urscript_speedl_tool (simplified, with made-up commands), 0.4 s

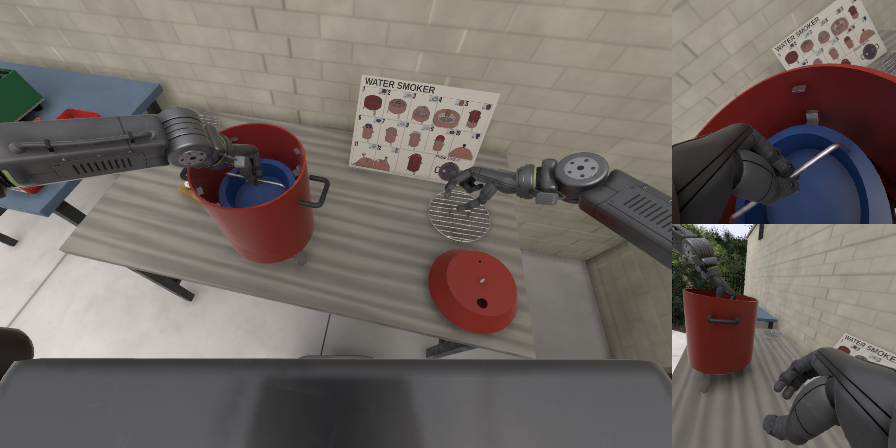R 258 474 343, -55 82 -17, -56 -21 80, 25, tips 13 20 104, 20 58 106, 6 58 105, -9 34 56, -18 33 50. L -180 471 397, 12 99 -12, -24 -9 -97, 0, tips 13 -33 105, 19 -42 105, 4 -40 104, -10 -39 102, -23 -46 91. Base. Head 0 59. Camera 754, 0 86 51, 100 0 0

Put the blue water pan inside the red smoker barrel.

right: speedl(in_tool([0.000, 0.000, 0.000, 0.00, 0.00, 0.00]), a=5)
right: rq_move(175)
right: set_thumb([0.000, 0.000, 0.000])
right: set_index([0.000, 0.000, 0.000])
right: set_middle([0.000, 0.000, 0.000])
right: set_ring([0.000, 0.000, 0.000])
right: set_little([0.000, 0.000, 0.000])
left: speedl(in_tool([-0.008, -0.005, 0.060, 0.00, 0.00, 0.00]), a=5)
left: rq_move(255)
left: set_thumb([0.003, -0.002, -0.002])
left: set_index([0.000, 0.000, 0.000])
left: set_middle([0.000, 0.000, 0.000])
left: set_ring([0.000, 0.000, 0.000])
left: set_little([0.003, -0.001, 0.000])
set_base([0.000, 0.000, 0.000])
set_head([0.00, 0.00])
